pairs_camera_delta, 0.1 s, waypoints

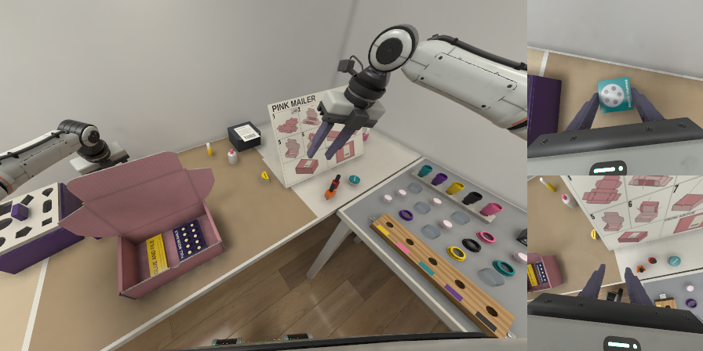R 160 -62 497, -22 58 78, 97 5 23, 46. L -549 16 674, -26 49 83, 63 -56 53, 74. Base. Head -3 47. Camera 1321, 0 -68 -73

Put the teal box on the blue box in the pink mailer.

R: position x=+1 y=+0 z=+0 | L: position x=+0 y=+0 z=-1 rotation rx=+0.0 ry=+0.6 rz=+0.5 grip=-11 | base forward=+0 left=+0 turn_left=+0.0 | head pan=+0.1 tilt=+0.1
